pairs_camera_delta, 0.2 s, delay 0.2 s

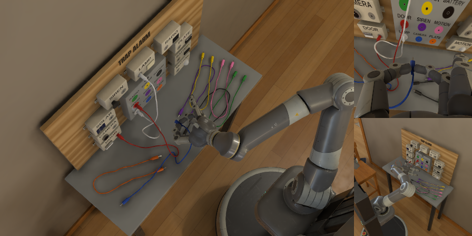R 9 20 1437, -66 -28 70, 59 -77 24, 5, tips 0 -16 159, 30 108 171, 0 13 161, -30 95 177. Base. Camera 1490, 3 -38 -92

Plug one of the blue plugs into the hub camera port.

position x=-34 y=-58 z=+70 rotation rx=+0.3 ry=+2.1 rz=+2.2 grip=-5 thumb thumb_x=+0 thumb_y=+19 thumb_z=-12 index index_x=+0 index_y=+0 index_z=+0 middle middle_x=+0 middle_y=-28 middle_z=-20 ring ring_x=+0 ring_y=+0 ring_z=+0
